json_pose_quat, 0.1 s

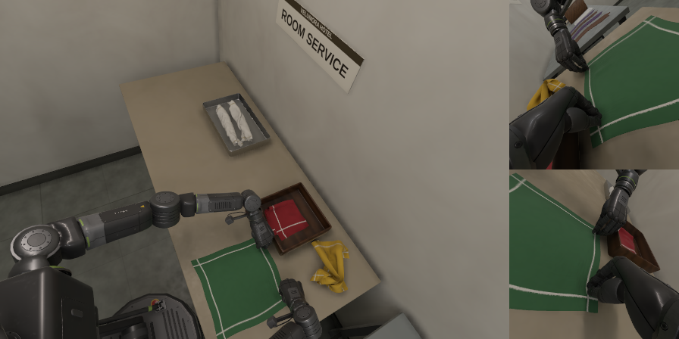R 627 -80 815, 1 2 -100, 24 97 2, 0, tips 14 44 125, 21 54 126, 4 51 126, -13 47 121, -27 49 110. L 617 128 816, 1 -5 -100, -16 99 -5, 0, tips 15 -44 126, 22 -53 126, 4 -49 126, -12 -48 121, -28 -49 109. Base. Camera 388 -151 1875, 28 49 -82, 92 -39 8
{"right": {"position": [0.627, -0.080, 0.815], "rotation": [0.001, 0.119, 0.993, 0.011], "gripper": 0.000, "thumb": [0.014, 0.044, 0.125], "index": [0.021, 0.054, 0.126], "middle": [0.004, 0.051, 0.126], "ring": [-0.013, 0.047, 0.121], "little": [-0.027, 0.049, 0.110]}, "left": {"position": [0.617, 0.128, 0.816], "rotation": [0.001, -0.081, 0.996, -0.026], "gripper": 0.000, "thumb": [0.015, -0.044, 0.126], "index": [0.022, -0.053, 0.126], "middle": [0.004, -0.049, 0.126], "ring": [-0.012, -0.048, 0.121], "little": [-0.028, -0.049, 0.109]}, "base": [0.000, 0.000, 0.000]}

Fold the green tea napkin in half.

{"right": {"position": [0.628, -0.081, 0.811], "rotation": [0.000, 0.118, 0.993, 0.009], "thumb": [0.015, 0.049, 0.123], "index": [0.021, 0.049, 0.126], "middle": [0.004, 0.049, 0.125], "little": [-0.027, 0.050, 0.110]}, "left": {"position": [0.617, 0.130, 0.812], "rotation": [0.000, -0.081, 0.996, -0.025], "thumb": [0.017, -0.069, 0.116], "index": [0.020, -0.037, 0.120], "middle": [0.005, -0.042, 0.122], "ring": [-0.012, -0.047, 0.121], "little": [-0.027, -0.049, 0.109]}}
